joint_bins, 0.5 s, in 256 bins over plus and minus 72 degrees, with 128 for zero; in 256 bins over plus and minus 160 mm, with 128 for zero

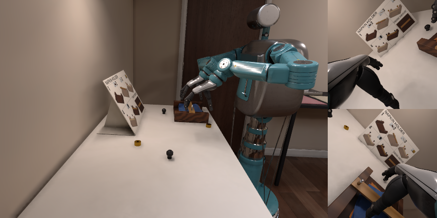R joints 78 3 -87 99 36 -99 90, 451 58 133, 0 -4 -100, 100 -2 0, 96, tips 15 -12 123, 24 106 124, 6 106 126. L joints 56 76 -58 127 50 -66 54, 450 324 153, 0 0 -100, -100 1 0, 96, tips 15 12 123, 24 -106 124, 7 -106 125. Torso joints 345. Base. Camera 614 1266 436, 0 -95 -30, -100 -2 4

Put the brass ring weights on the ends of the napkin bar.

128 128 128 128 128 128 128 255 128 128 128 128 128 128 128 128 128 128 128 128 128 128 128 128 255 128 128 128 128 128 128 128 128 128 128 124 181 116
